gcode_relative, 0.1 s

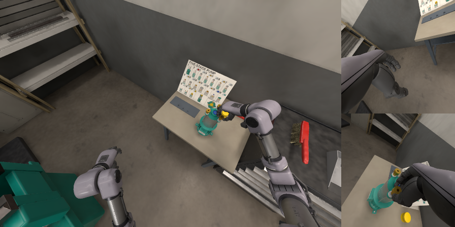R 481 -343 1064, 0 2 -100, 86 50 1, 18, tips 15 31 124, 22 65 125, 5 64 125, -12 43 56, -28 40 51. L 346 262 984, -1 6 -100, -100 2 1, 60, tips 15 -10 125, 24 -84 126, 5 -84 125, -14 -85 122, -36 -84 109. Base. Camera 225 -9 1643, 48 -7 -87, -14 -99 0

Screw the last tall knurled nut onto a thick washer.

T1 G91 G1 X-0.1 Y0.1 Z-1.9 A0.0 B0.0 C0.0 S3.1
T2 G91 G1 X0.0 Y0.0 Z0.0 A0.0 B0.0 C0.0 S59.8
